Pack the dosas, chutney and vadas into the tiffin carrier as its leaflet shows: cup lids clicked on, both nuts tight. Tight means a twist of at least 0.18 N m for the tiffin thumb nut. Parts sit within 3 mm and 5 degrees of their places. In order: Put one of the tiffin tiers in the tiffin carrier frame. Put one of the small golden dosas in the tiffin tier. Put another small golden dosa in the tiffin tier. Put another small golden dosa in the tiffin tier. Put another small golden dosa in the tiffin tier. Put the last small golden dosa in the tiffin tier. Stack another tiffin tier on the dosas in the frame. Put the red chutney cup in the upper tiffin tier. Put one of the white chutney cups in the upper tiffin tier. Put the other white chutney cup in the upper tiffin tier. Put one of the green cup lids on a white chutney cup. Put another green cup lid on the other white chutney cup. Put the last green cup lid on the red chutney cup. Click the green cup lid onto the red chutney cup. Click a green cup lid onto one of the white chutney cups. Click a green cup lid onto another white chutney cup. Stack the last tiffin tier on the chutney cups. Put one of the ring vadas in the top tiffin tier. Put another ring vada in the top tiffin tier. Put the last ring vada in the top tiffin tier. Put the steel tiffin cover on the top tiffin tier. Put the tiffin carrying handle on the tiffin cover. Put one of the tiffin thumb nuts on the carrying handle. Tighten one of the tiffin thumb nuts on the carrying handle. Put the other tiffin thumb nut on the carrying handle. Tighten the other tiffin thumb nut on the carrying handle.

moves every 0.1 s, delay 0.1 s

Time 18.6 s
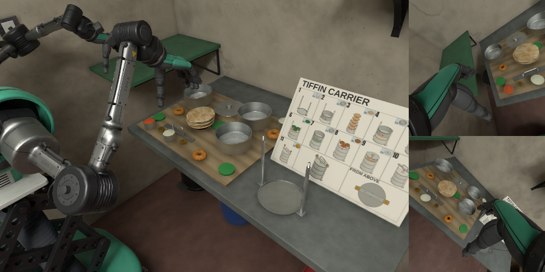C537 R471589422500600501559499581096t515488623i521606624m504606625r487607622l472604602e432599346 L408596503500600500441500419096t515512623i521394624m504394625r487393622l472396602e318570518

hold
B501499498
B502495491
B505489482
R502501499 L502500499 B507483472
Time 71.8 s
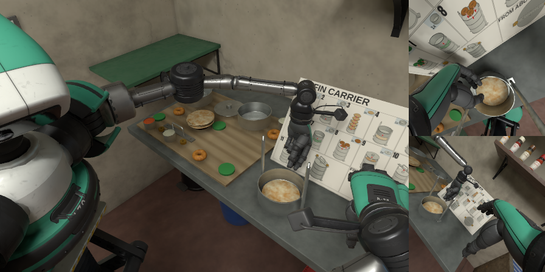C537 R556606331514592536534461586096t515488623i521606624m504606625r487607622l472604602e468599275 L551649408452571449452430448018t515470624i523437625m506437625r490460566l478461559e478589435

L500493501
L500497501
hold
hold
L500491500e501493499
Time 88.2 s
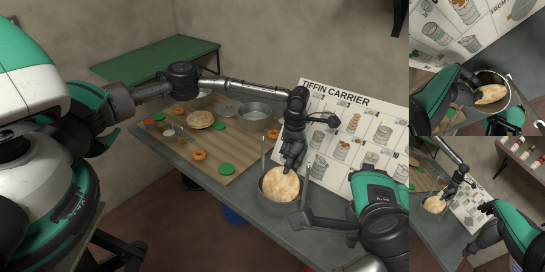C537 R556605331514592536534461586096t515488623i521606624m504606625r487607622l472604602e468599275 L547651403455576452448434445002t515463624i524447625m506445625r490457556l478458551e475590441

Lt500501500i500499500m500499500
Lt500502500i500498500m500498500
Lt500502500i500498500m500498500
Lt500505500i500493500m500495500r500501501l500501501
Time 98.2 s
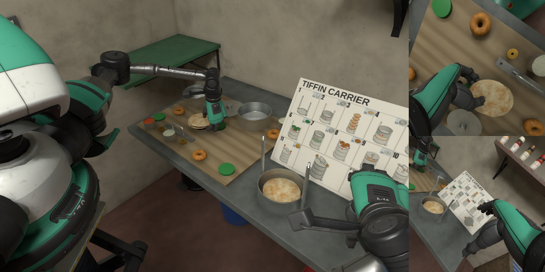C537 R556605331514592536534461586096t515488623i521606624m504606625r487607622l472604602e468599275 L486659489469571563468430564031t515476624i524430625m506430625r490460566l479461560e416588473

hold
Lt500496500i500502500m500503500
Lt500494500i500504500m500505500
Li500504500m500505500
Lt500495500i500504500m500505500
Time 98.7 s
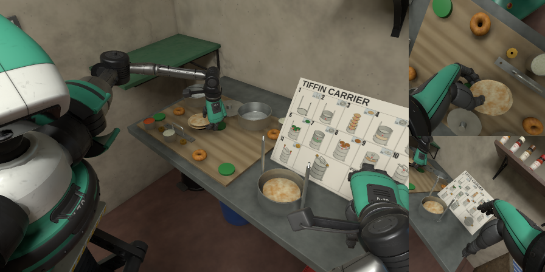C537 R556605331514592536534461586096t515488623i521606624m504606625r487607622l472604602e468599275 L486659489469571563468430564026t515473624i524432625m506432625r490460566l479461560e415588473

Lt500496500i500504500m500505500
Lt500496500i500504500m500505500
Lt500496500i500505500m500506500
Lt500496500i500505500m500506500
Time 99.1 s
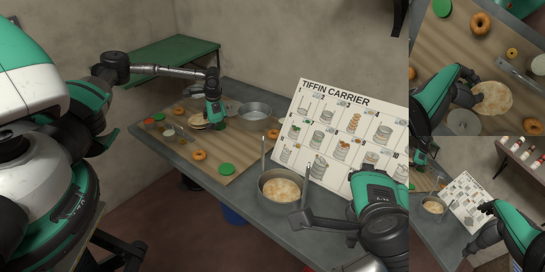C537 R556605331514592536534461586096t515488623i521606624m504606625r487607622l472604602e468599275 L486659489469571563468430564015t515467624i524437625m506439626r490460566l479461560e415588473

Lt500495500i500505500m500506500
Lt500500499i500505500m500501499
Lt500497499i500501500m500502499
Lt501492498i499502499m500504498r500500499l500500499
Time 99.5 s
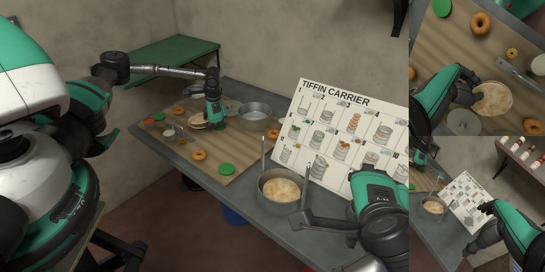C537 R556605331514592536534461586096t515488623i521606624m504606625r487607622l472604602e468599275 L486659489469571563469430564008t515465625i524442626m506443626r490460566l479461560e416588473

Lt501488496i499503498m500506497r500500497l501500497
Lt501487496i499505498m500506497
L500498500m500506497r500500497l501499497
L499492502r500500497l501500497
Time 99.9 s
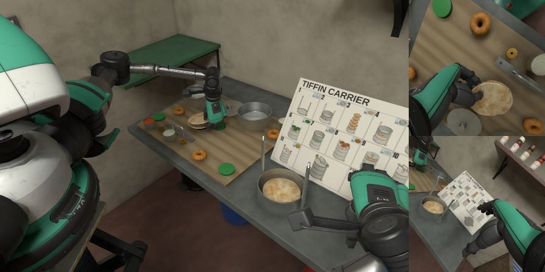C537 R556605331514592536534461586096t515488623i521606624m504606625r487607622l472604602e468599275 L486659489469571563469430564005t515463624i523443625m506444625r490460564l479461557e416588473

L497484505t501490497r500500497l500500498
L495477508r500500497l500500498
L494474511
L495477511r500499497l500499498
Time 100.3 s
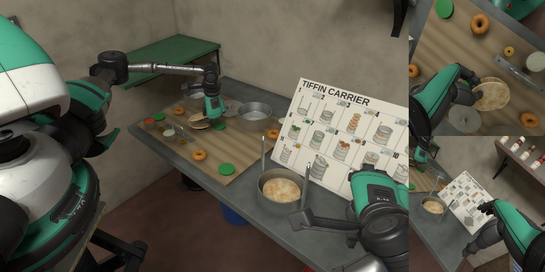C537 R556606331514592536534461586096t515488623i521606624m504606625r487607622l472604602e468599275 L485653491469571563468430564003t515462624i523444625m507445625r490460560l479460555e414588473

L495483510e495503500
L497491506
Lt500490497m499504499r500499498l500499498
hold
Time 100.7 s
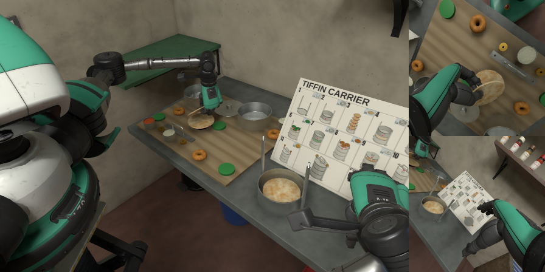C537 R556606331514592536534461586096t515488623i521606624m504606625r487607622l472604602e468600275 L483646495469571563468430564003t516462624i523444625m507446624r490459558l479460553e411588473

hold
L500491500i499504499r499498499
L501481499501499500500
L507473495501494500500
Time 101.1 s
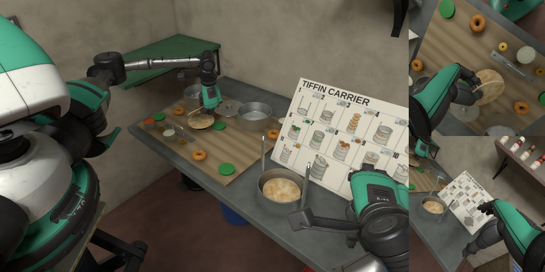C537 R556605331514592536534461586096t515488623i521606624m504606625r487607622l472604602e468600275 L483645495469571563469430564002t515462624i523444625m506446625r490458556l478459551e411588473

L513472489500488501500
L519477485500484501500
L522484484500482500500
L522487484500480500500
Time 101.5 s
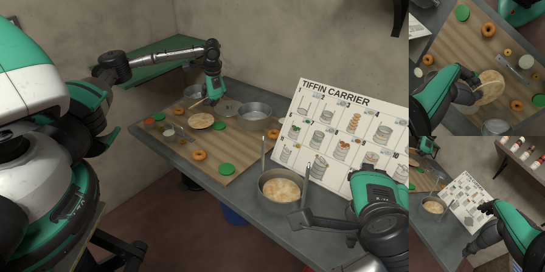C537 R556605331514592536534461586096t515488623i521606624m504606625r487607622l472604602e468600275 L487635491460571558460429559002t515462624i523444625m506446625r490457556l478459551e417588473

L521488484500480500500
L521488484501481500500
L521488483501481500500
L521488483501481500500
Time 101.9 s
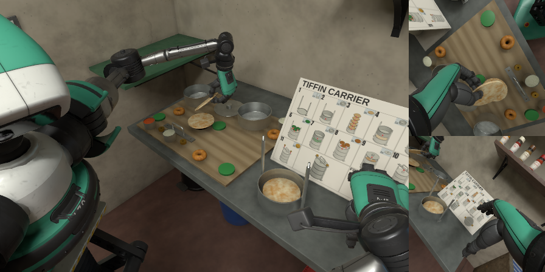C537 R556605331514592536534461586096t515488623i521606624m504606625r487607622l472604602e468600275 L495630484446571545446429545002t515462624i523444625m506446625r490457556l478459551e429587472

L521488484500481500500
L521488484500481500500
L520488484500480499500
L520488484501480500500t499489496m500503499
